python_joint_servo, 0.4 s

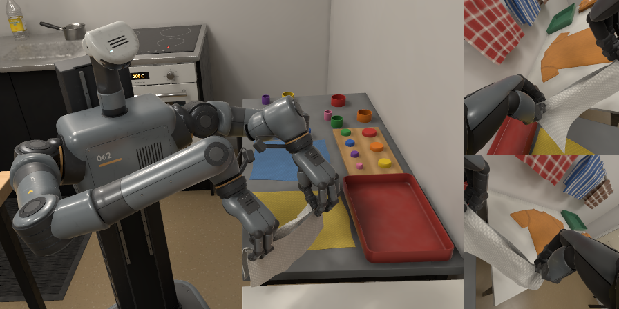R joints 90 28 -58 86 -120 88 -120, 533 129 176, -1 0 -100, 98 22 -1, 0, tips 16 39 122, 24 49 124, 6 48 125, -13 47 121. L joints 17 71 4 138 59 -100 58, 484 307 180, -2 0 -100, -97 -22 1, 0, tips 20 -52 118, 25 -65 126, 6 -63 123, -14 -58 121. Torso joints 543. Base. Camera 1142 -239 829, -76 40 -51, 50 87 -7
right.servo_j([1.570, 0.492, -1.004, 1.507, -2.095, 1.540, -2.097])
right.gripper.move(0.000)
right.move_thumb(0.016, 0.039, 0.122)
right.move_index(0.024, 0.049, 0.124)
right.move_middle(0.006, 0.048, 0.125)
right.move_ring(-0.013, 0.047, 0.121)
left.servo_j([0.289, 1.248, 0.071, 2.411, 1.036, -1.743, 1.006])
left.gripper.move(0.000)
left.move_thumb(0.020, -0.052, 0.118)
left.move_index(0.025, -0.065, 0.126)
left.move_middle(0.006, -0.063, 0.123)
left.move_ring(-0.014, -0.058, 0.121)
torso.move(0.543)
base.move(0.000, 0.000, 0.000)

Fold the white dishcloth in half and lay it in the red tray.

right.servo_j([1.571, 0.493, -1.004, 1.510, -2.095, 1.541, -2.097])
right.move_thumb(0.022, 0.072, 0.104)
right.move_index(0.022, 0.026, 0.112)
right.move_middle(0.006, 0.036, 0.118)
right.move_ring(-0.013, 0.048, 0.120)
left.servo_j([0.283, 1.247, 0.078, 2.415, 1.036, -1.745, 1.006])
left.move_thumb(0.022, -0.073, 0.106)
left.move_index(0.023, -0.037, 0.115)
left.move_middle(0.006, -0.056, 0.120)
base.move(0.004, 0.001, 0.251)
